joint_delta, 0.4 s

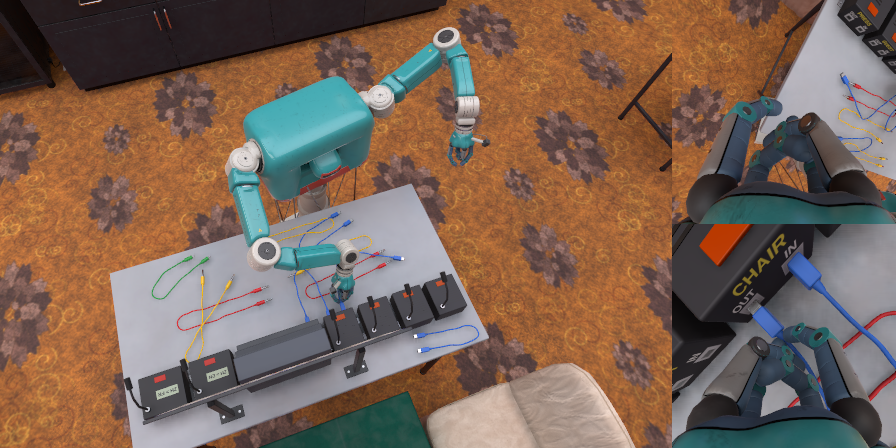R joints 74 32 -88 92 -131 87 95, 516 -168 33, 41 -33 -85, -87 14 -47, 0, tips 0 16 97, 8 0 122, 0 -16 73, -6 0 120. L joints 82 118 -72 129 -71 63 6, 361 415 292, 38 -17 -91, 82 -38 42, 0, tips 0 -16 97, 12 0 123, 0 16 74, -12 0 123. Torso joints 498. Base. Camera 960 -478 1659, -39 25 -88, 51 86 1

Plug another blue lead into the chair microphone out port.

R501500501492500495494500t500507488i486500492m500499506r512500492 L500499500499500500500500t500492487i500500500m500501504r500500500 B500500500
